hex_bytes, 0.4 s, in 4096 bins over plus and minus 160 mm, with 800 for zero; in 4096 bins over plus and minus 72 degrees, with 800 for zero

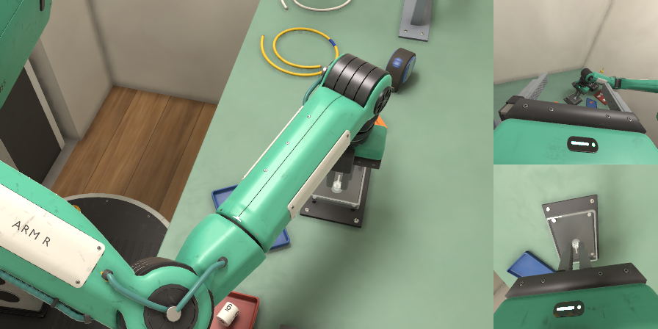R 133 741 529, 0 100 0, 97 0 -24, 12. L 101 400 910, 40 7 -91, -90 -18 -40, 110. Camera 1602, -1 80 60, 100 2 0

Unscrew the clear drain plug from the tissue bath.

80080080080080475DFFF800800800800800800000
